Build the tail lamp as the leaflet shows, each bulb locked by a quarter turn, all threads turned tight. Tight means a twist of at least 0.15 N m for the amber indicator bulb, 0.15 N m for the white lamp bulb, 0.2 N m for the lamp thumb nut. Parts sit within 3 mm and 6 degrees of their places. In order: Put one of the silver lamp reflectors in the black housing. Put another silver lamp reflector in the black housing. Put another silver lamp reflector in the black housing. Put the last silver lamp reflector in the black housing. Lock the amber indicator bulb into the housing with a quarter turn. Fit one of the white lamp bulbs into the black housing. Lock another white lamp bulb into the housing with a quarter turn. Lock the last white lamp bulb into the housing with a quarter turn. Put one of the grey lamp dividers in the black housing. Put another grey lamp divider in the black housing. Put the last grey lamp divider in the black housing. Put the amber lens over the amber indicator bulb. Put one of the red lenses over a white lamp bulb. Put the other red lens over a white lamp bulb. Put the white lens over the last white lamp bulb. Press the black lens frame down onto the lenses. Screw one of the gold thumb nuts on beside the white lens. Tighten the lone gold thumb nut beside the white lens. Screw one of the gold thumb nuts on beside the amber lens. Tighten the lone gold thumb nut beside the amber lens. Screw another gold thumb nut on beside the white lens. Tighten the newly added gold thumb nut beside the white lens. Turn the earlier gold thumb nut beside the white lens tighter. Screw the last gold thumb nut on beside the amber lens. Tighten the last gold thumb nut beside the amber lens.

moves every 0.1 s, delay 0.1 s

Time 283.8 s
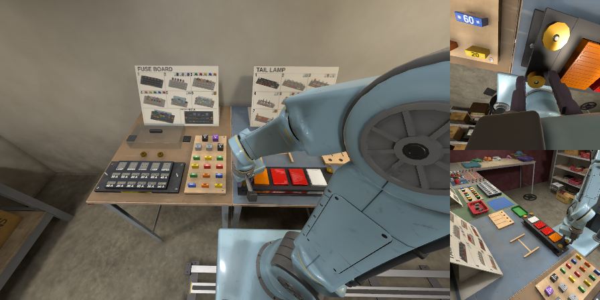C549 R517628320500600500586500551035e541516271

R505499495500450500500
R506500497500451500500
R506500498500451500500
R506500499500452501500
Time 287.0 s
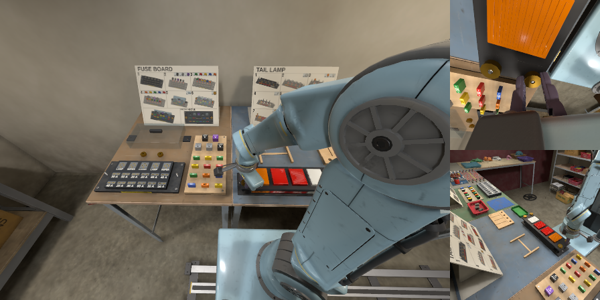C549 R519628325500600500539500408023e539517273

R505500501500552500500
R505500500499550500500
R504500499499549500500
R503500499500534500500
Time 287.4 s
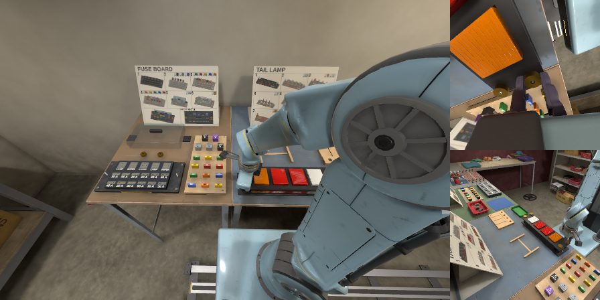C549 R521628325499600500463500407023e539517272

R501500500500514500500
hold
hold
R500500502500495500512
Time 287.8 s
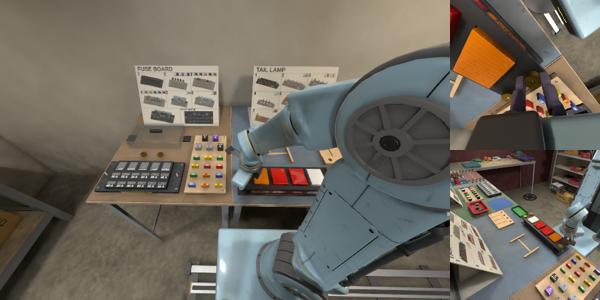C549 R522628325499600500444500417023e540516272

R500500503500488500500
R498500503500473500500
R495500503500459500500
R494500503500452500500
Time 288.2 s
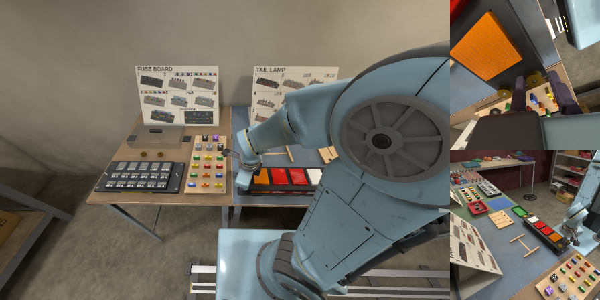C549 R521627326499600500471500404035e539517273

R493500501500449500500
R493500498500448500500
R493500497500446500500
R494500496500446500500
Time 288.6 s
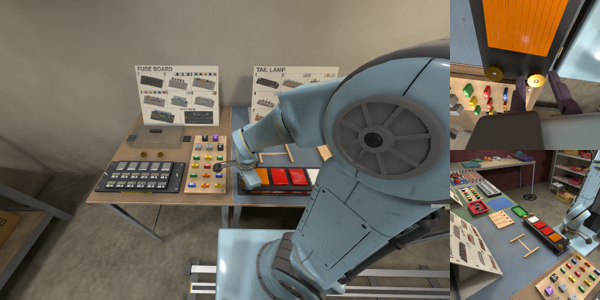C549 R518628326500600500547500411035e538517274

R495500494500446500500
R496500493500445500500
R498500493500445500500
R499500492500446500500
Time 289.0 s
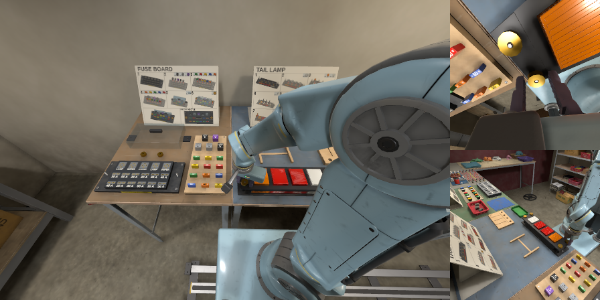C549 R516627323500600500597500474035e539517273

R501500492500447500500
R502500493500448501500
R503500494500449501500
R504500494500449500500
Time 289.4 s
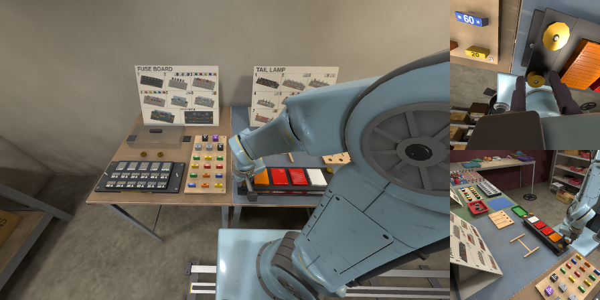C549 R517628320500600500586500551035e541516271

R505500495500450500500
R506500497500451500500
R507500498500453500500
R507500499500453500500
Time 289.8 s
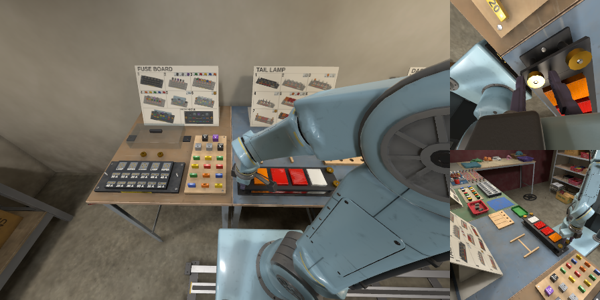C549 R519628318500600500528500596035e543516269

R507500500500454500500
R506500501500455501500
R506500502500454501500
R505500503500458500500
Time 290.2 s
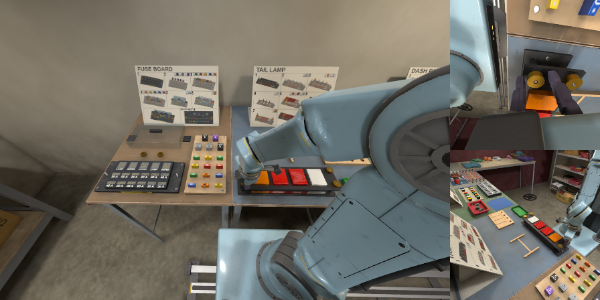C549 R522628318500600500460500592035e545516269

R503500504500468500500
R500500504500481500479
R498500503500496500500
R497500501500512500500
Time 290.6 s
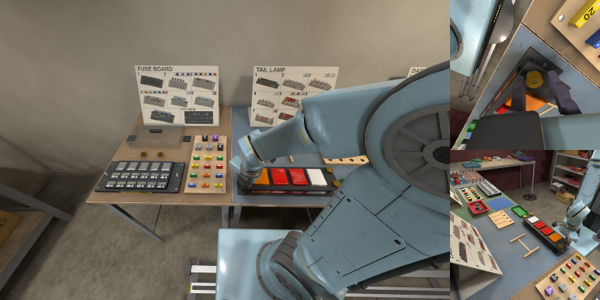C549 R523628320500600500427500568031e544516269

R497500499500529500500
R496500498500542500500
R495500499500547500500
R495500499500547500500
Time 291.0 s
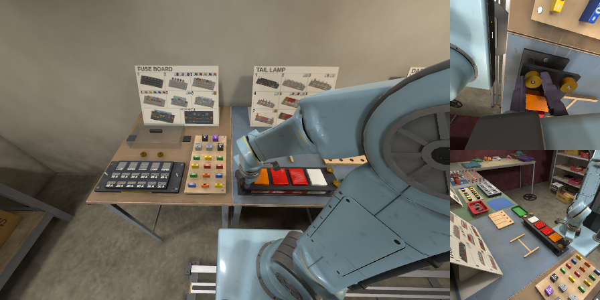C549 R521628319500600500466500594024e544516269

R495500500500548500500
R495500501500548499500
R495500502500549499500
R495500503500549500500
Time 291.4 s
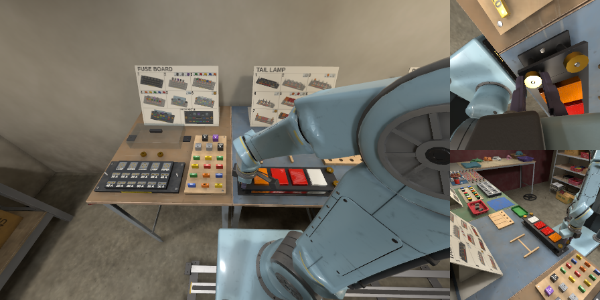C549 R519628319501600500537500593024e543516270

R496500504500549500500
R497500504500549500500
R497500505500551499500e492501502
R498500505500551499500
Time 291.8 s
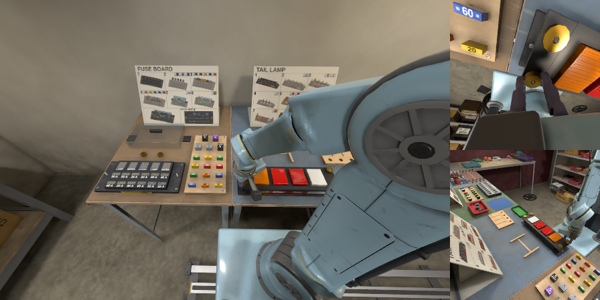C549 R518628321500600500590500544024e542516271

R499500506500558499500
R500500506500559499500
R501500506500555500500
R502500505500554500500
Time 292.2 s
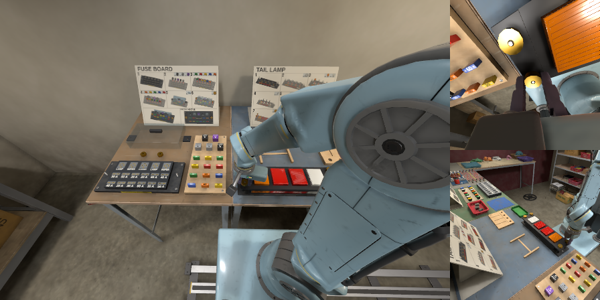C549 R518628323500600500594500465024e539517272

R503500504500553500500
R504500503500552500500
R504500503500551499500
R505500501500552499500
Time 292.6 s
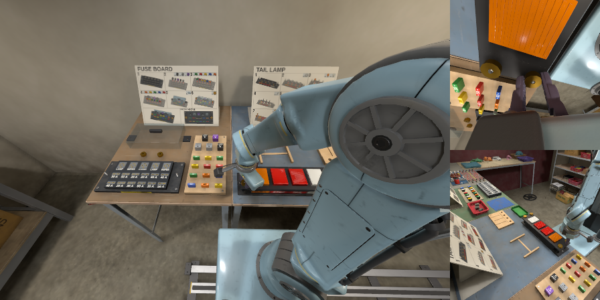C549 R519628325500600500540500408024e539517273

R505500501500551500500
R505500500500550500500
R505500499500549500500
R503500499500537500500
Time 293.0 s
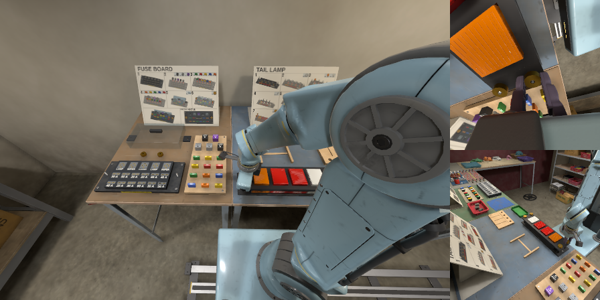C549 R521628325500600500466500406023e539517273

R502500499500517500500
R500500500
hold
R500500500500499500512
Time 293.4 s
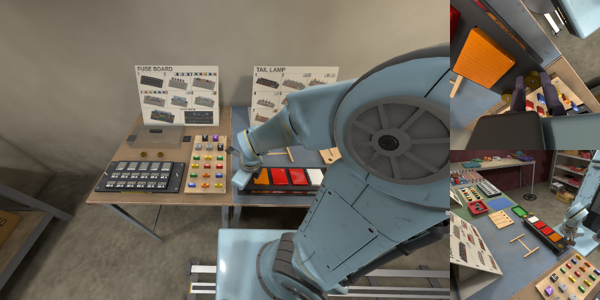C549 R522628325500600500444500417023e540516272

R500500501500496500500
R500500502500492500500e495500500
R499500503500480500500
R496500504500464500500
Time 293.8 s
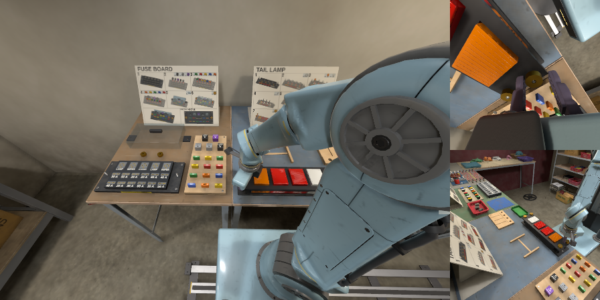C549 R522628325500600500452500412035e539517272

R495500504500454501500
R493500501500450501500
R493500499500449500500
R493500497500447500500
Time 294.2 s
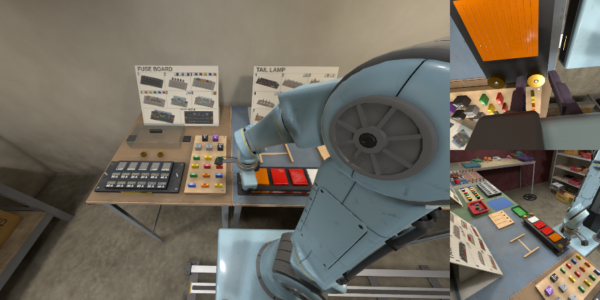C549 R519628326499600500520500402035e537517273

R494500496500446500500
R495500495500446500500
R495500494500445500500
R497500493500446500500
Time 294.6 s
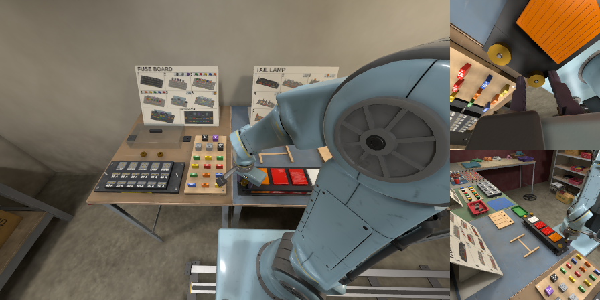C549 R517628324500600500585500448035e538517273

R499500492500446500500
R500500492500446500500
R501500493500447501500
R503500494500449501500
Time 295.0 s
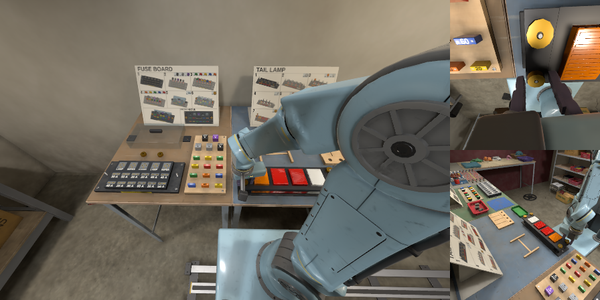C549 R516628321501600500596500527035e540516272

R505500494500449500500
R505500494500450500500
R505500496500452500500
R506500498500452500500
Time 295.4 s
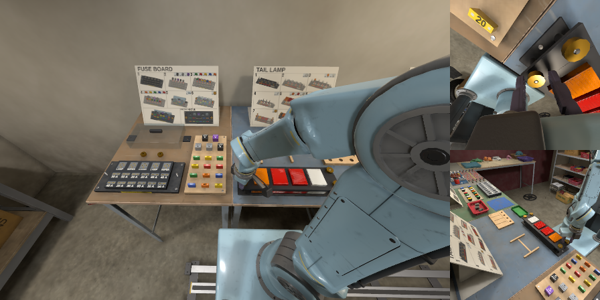C549 R518628318500600500551500586035e542516270

R507500499500453501500
R507500499500454501500
R507500500500455500500
R506500502500454500500
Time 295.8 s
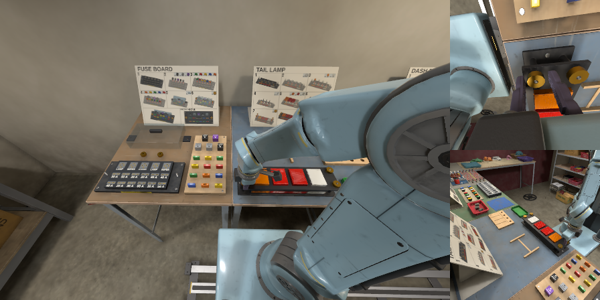C549 R521628318500600500483500598035e544516269

R505500504500455501500
R503500504500464501500
R501500504500475500479
R499500503500491500500
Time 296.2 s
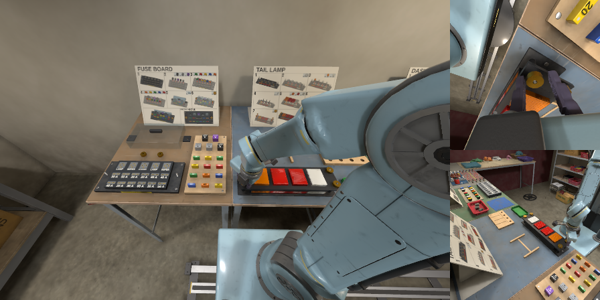C549 R523628319500600500431500572035e544516269

R498500501500505500500
R497500500500522500500
R496500499500538500500
R495500499500546500500
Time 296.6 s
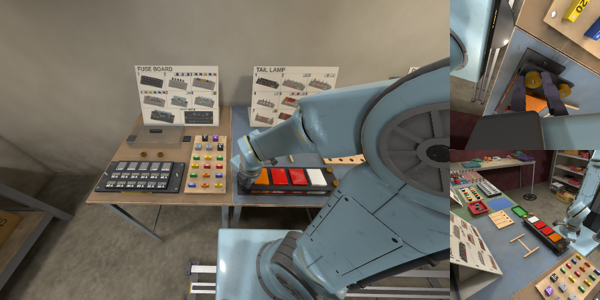C549 R522628320500600500444500583024e544516270

R495500499500548499500
R495500500500548499500
R495500501500548500500
R495500502500550500500
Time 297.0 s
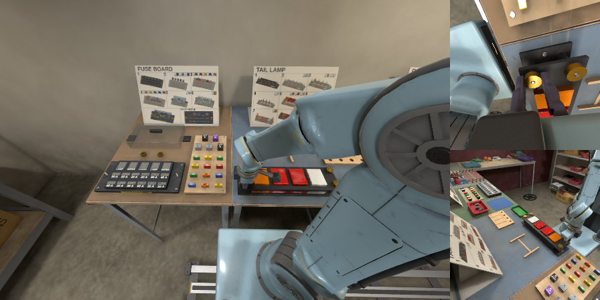C549 R520628319500600500512500599024e543516270

R495500503500550499500
R496500503500549499500
R496500504500550500500
R497500505500551500500
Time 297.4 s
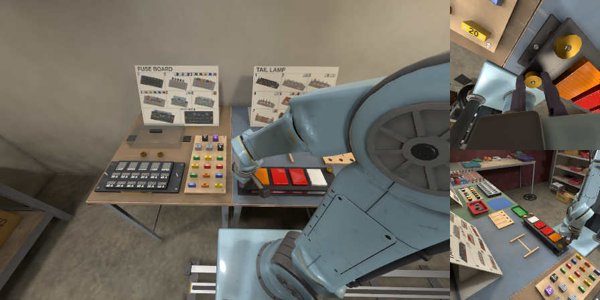C549 R518628320500600500576500565024e542516271

R498500505500552499500e493501501
R499500505500552499500e492501501
R500500506500558499500
R501500506500557499500
